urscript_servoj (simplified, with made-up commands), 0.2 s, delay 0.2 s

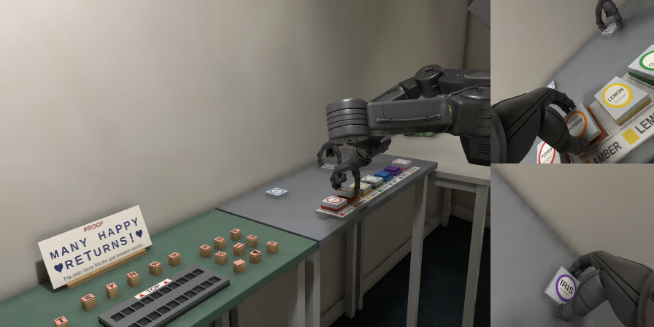R joints 93 23 -122 72 65 -38 65, 665 -120 22, 0 0 -100, 99 10 0, 60, tips 13 2 105, 20 75 105, 5 76 105, -8 33 56, -18 32 50. L joints 94 51 -118 133 35 -70 97, 441 154 48, 0 0 -100, -100 1 0, 48, tips 12 -6 105, 21 -66 105, 6 -67 105, -9 -36 47, -19 -35 43. Torso joints 712. Base. Camera -230 1364 555, 64 -71 -29, -75 -66 -5
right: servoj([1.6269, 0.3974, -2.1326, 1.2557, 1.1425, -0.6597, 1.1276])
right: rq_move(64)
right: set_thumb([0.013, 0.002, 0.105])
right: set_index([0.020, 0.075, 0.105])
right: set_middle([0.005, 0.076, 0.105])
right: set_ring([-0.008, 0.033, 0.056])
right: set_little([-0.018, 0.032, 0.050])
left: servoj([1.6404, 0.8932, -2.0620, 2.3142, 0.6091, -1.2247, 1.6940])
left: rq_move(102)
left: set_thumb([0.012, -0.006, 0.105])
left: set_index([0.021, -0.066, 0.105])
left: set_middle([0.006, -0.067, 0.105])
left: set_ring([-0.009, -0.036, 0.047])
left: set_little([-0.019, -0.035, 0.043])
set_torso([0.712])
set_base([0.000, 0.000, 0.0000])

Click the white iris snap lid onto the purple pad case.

right: servoj([1.6212, 0.3804, -2.1630, 1.2363, 1.1435, -0.6320, 1.1448])
right: rq_move(137)
right: set_thumb([0.013, 0.009, 0.105])
right: set_index([0.020, 0.066, 0.105])
right: set_middle([0.005, 0.068, 0.105])
right: set_ring([-0.008, 0.033, 0.055])
right: set_little([-0.017, 0.032, 0.049])
left: servoj([1.5828, 0.8743, -2.0759, 2.2818, 0.5468, -1.2151, 1.7266])
left: rq_move(148)
left: set_thumb([0.016, -0.049, 0.092])
left: set_index([0.018, -0.043, 0.099])
left: set_middle([0.004, -0.046, 0.099])
left: set_little([-0.018, -0.036, 0.043])
